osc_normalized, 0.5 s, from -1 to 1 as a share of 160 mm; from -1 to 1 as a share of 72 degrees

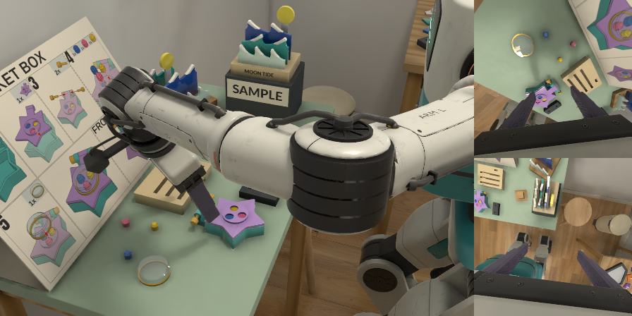R 292 -207 325, 0 0 -100, 0 -100 0, 128. L 471 267 79, -9 -41 -91, 83 -54 16, 91. Base. Camera 196 850 630, 26 -76 -60, -95 -32 -1

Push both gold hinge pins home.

[0.000, 0.000, 0.000, 0.000, 0.000, 0.000, -1.00, -0.009, -0.112, 0.004, 0.157, -0.176, -0.464, -0.42, 0.000, 0.000, 0.000]
